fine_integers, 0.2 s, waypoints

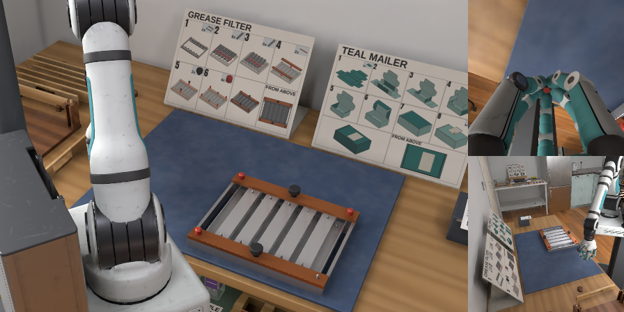R 191 452 902, 0 0 -100, 14 -99 0, 10, tips 0 -12 146, 13 -4 146, 8 11 147, -8 11 146, -11 -4 146. Base. Camera -183 -720 1833, 42 69 -59, 87 -50 4
19071,45206,90158,-31323,-2134,-41,1018,0,-1208,14639,1263,-395,14576,798,1138,14680,-781,1077,14603,-1142,-378,14644,0,0,0

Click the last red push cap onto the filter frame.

23954,36447,90127,-31373,-2128,-35,0,0,389,13680,-763,257,13169,-649,-829,13122,568,-687,13175,1060,321,13140,54,-36,0
